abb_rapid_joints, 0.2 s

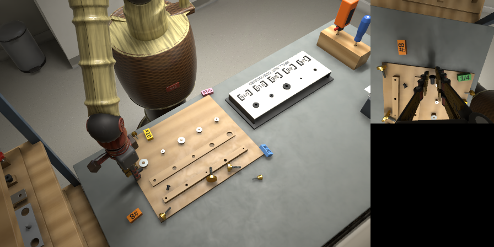R joints 29 29 23 90 0 40 -136, 548 -287 58, -4 2 -100, -96 -29 3, 18. Torso joints 256. Base. Camera 1026 -256 891, -55 19 -81, 45 89 -9
MoveAbsJ [29.0,29.1,22.8,90.0,0.0,40.1,-135.6], vmax, fine, tool0;
g_MoveTo 18.2;
Set_torso [256.4];
Set_base [0.0,0.0,0.0];

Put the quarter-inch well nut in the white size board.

MoveAbsJ [25.8,28.7,22.4,90.7,3.6,45.5,-124.6], vmax, fine, tool0;
g_MoveTo 16.7;
Set_base [0.0,0.1,0.0];
